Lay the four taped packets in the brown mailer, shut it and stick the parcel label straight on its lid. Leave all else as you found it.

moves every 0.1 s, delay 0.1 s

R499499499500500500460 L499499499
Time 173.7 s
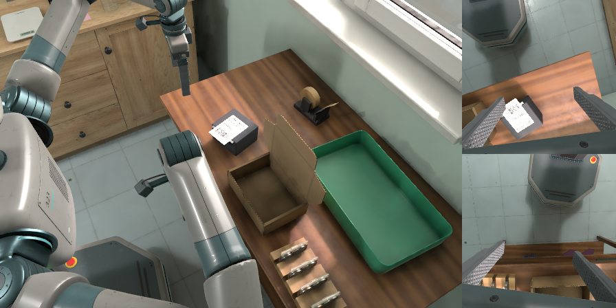C553 R475704354500600500470500595128e500652275 L460697471500600500470500595128e389642516

R505502499500500500460
R515505498500499500460
R533511498500498500460
R551515497500497500472
R565519496500497500500
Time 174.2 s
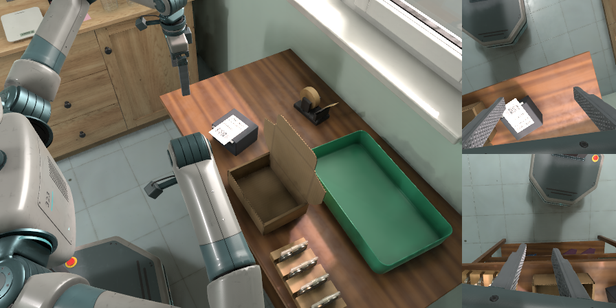C553 R481706354500600500469500595042e501654274 L460697471500600500470500595128e389642516

R573519496500497499500
R576519495500497499500
R577519496501496499500
R576520496501496498500e503516504
R576523496500496498500e504513509
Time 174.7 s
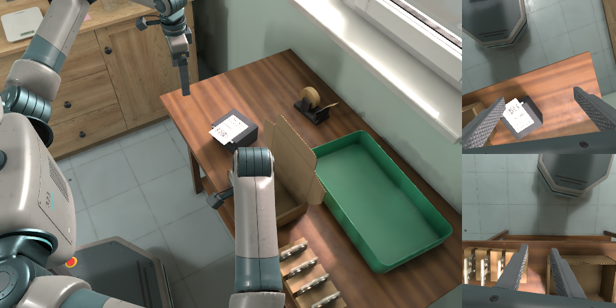C553 R511714353498600500464499593042e501663270 L460697471500600500470500595128e389642516

R571529496500496498500
R566536496500496498500
R553539496500497498500
R537536498500497498500
R521526499
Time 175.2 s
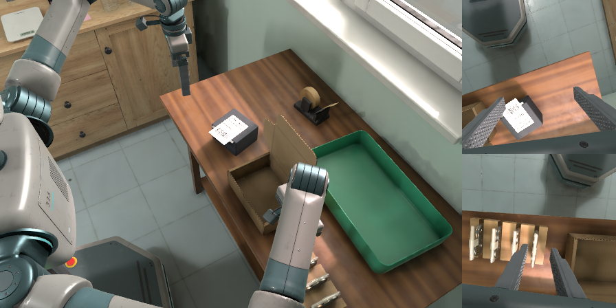C553 R537727352498600500459500591042e503670274 L460697471500600500470500595128e389642516

R509515499
hold
hold
hold
R499499500
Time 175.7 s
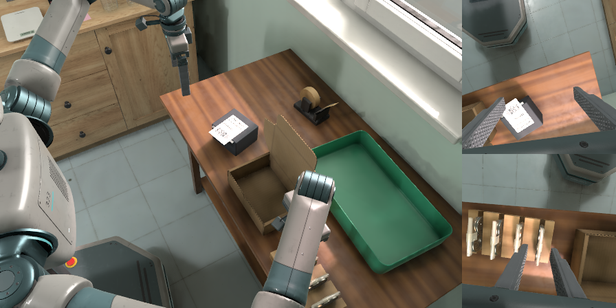C553 R541733351500600500458500591042e503674276 L460697471500600500470500595128e389642516

hold
hold
R498498500
hold
hold
R499498499
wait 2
R499500499
R499505499
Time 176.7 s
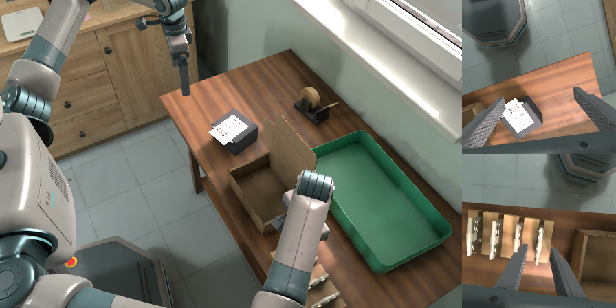C553 R541732352500600500458500591042e503674276 L460697471500600500470500595128e389642516

R499511499
R500521499
R500527500
R500527500
R500522500
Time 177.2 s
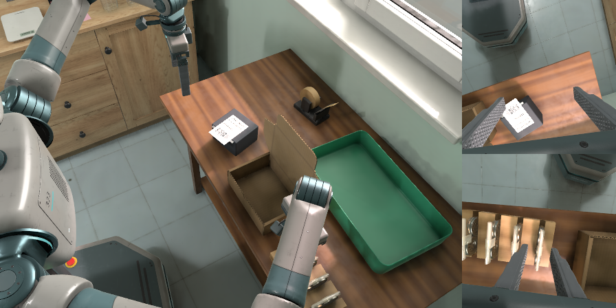C553 R541739352500600500458500591042e503677275 L460697471500600500470500595128e389642516

R500513499
R500506499501500500460
R499502499501500500460
R499499499501500500470
R499499500
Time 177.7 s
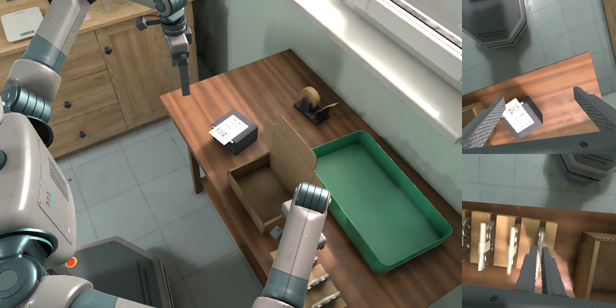C553 R541744352500600500458500591009e503680275 L460697471500600500470500595128e389642516

R499498500e501497503
R499492500e501492502
R499484499500499500500e501489502
R499472499500497499500
R499462501501493498500
R498457506502484495500
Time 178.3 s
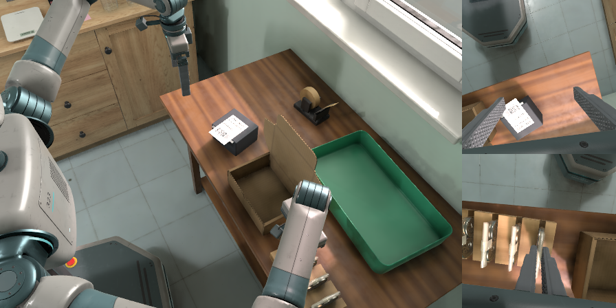C553 R541740352500600501457499590009e503677275 L460697471500600500470500595128e389643516

R497457513502475492500
R493463523502468490500
R489470531502464488500
R485479537501463487500
R483485541501463487500e503491515
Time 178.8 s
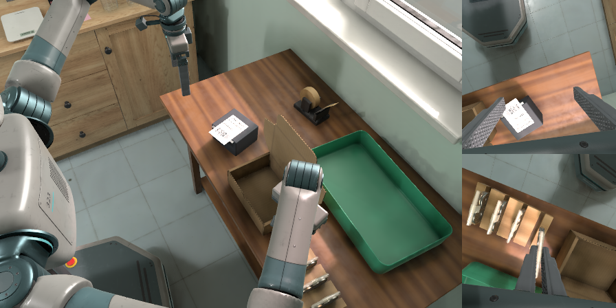C553 R540725358510599505430503571009e503670276 L460697471500600500470500595128e389643516

R482491544500463486500e504493519
R481495544499463486500
R481500544498463485500
R482502544496464484500
R483505545495464483500
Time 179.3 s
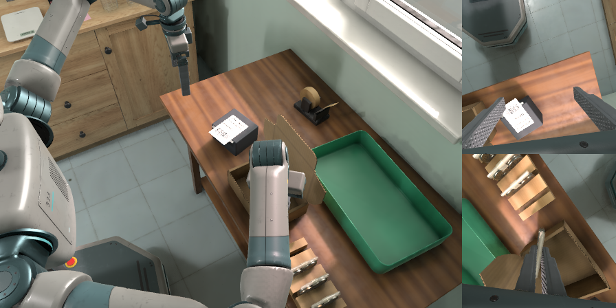C553 R533721375524596513406520527009e505667283 L460697471500600500470500595128e389642516

R484506545494465483500
R485508545493465483500
R487509543493467483500
R490508536494472485500
R492507527495479488500
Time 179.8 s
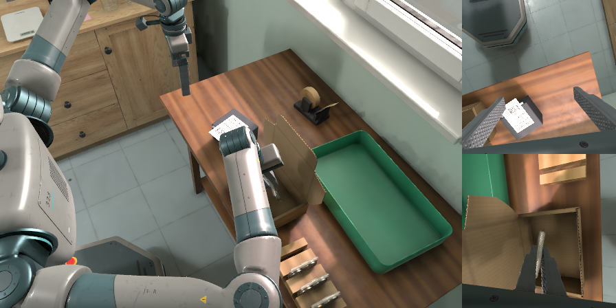C553 R527724394538590520412542477009e506668295 L460697471500600500470500595128e389642516

R495504516497487493500
hold
hold
hold
hold
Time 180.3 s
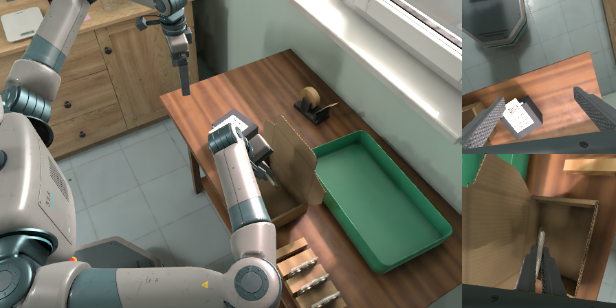C553 R525726401543587524424550459009e507668301 L460697471500600500470500595128e389642516

hold
R500499499500500499500
R500499498
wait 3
R502505500
R505512501e500505502
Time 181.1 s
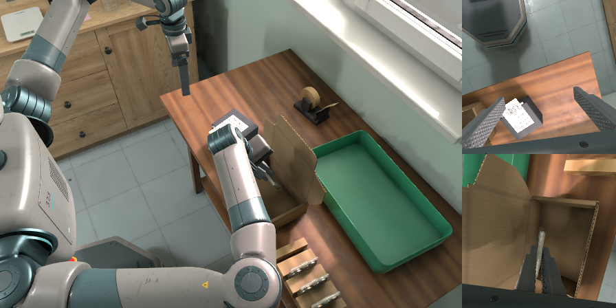C553 R525726401544587524424550459009e507668301 L460697471500600500470500595128e389642516

R509523504
R512531506
R514536508
R515537507
R513532506
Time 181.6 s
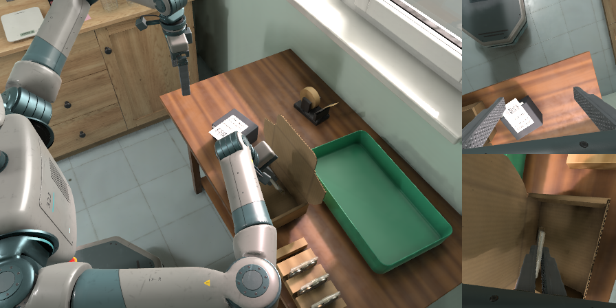C553 R530737404544587524424550458009e507673303 L460697472500600500470500595128e389643516

R510524505
R506514503
R502506501500500500521
hold
hold
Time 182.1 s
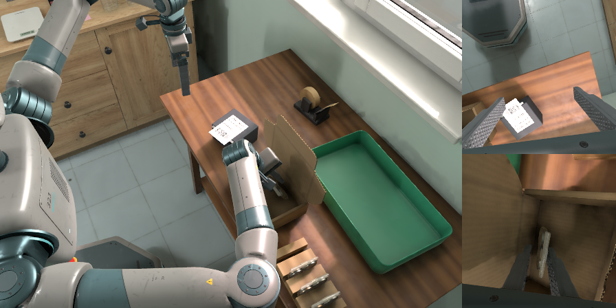C553 R533745406544587524424550458030e507679305 L460697471500600500470500595128e389643516

hold
R499500498
R497503497
R494506495
R489511493
R485513491
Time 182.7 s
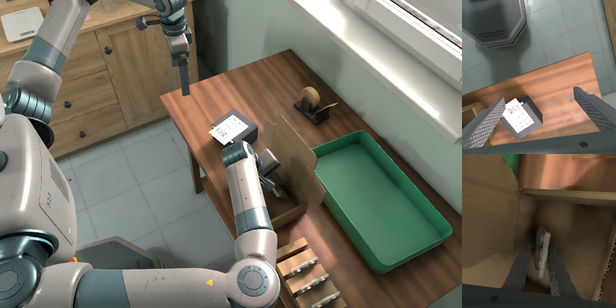C553 R532747405544587524424550458030e507680304 L460697471500600500470500595128e389643516

R483505490
R483493490
R483475490501501500500
R484462490501503501512
R488454485503509505500e501473489
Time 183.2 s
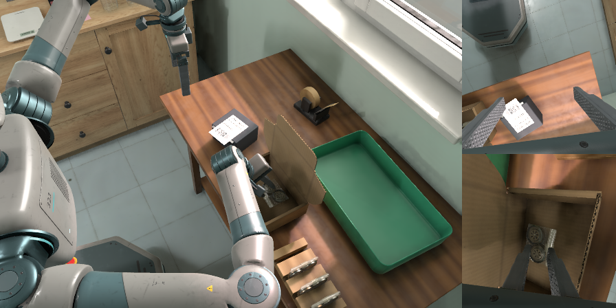C553 R526745401544586524424550459033e507681301 L460697471500600500470500595128e389643516

R492454478505516510500
R500462467507525514500
R508473457508531517500
R515485450507535519500
R519493447507537519500
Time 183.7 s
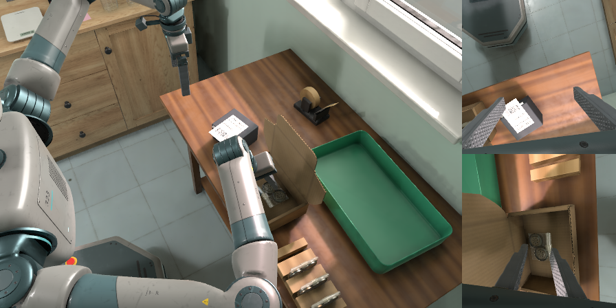C553 R525730390536591520409539487042e506672294 L460697471500600500470500595128e389642516

R521499445506538518500
R522503445505538517500e494504467 Le502500499
R523505445503538516500
R523506446502538516500
R523506446501539515500
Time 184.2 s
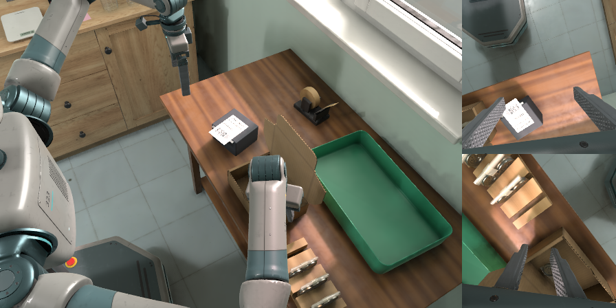C553 R534730369521597512409515539042e504674279 L460697471500600500470500595128e389642516

R524506446499539514500
R524505446498540513500
R522503448497539512500
R518502455497533510500
R513500465497525508500
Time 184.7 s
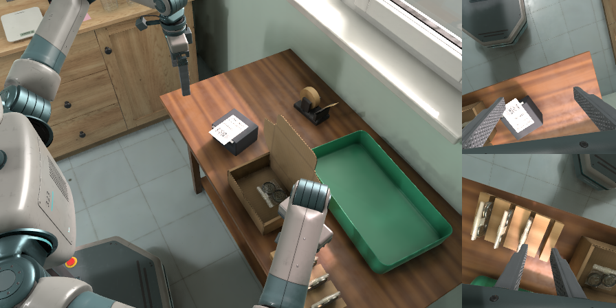C553 R544732347505600503443500582042e502675270 L460697471500600500470500595128e389642516

R507500478498515505500
R503499489
hold
hold
hold
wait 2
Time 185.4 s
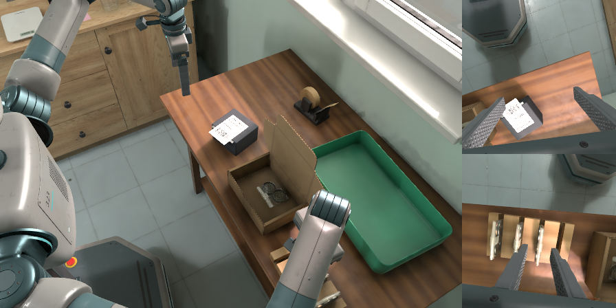C553 R546733340500600501458499591042e501676268 L460697471500600500470500595128e389642516

hold
R499499501
Re502497502
hold
hold
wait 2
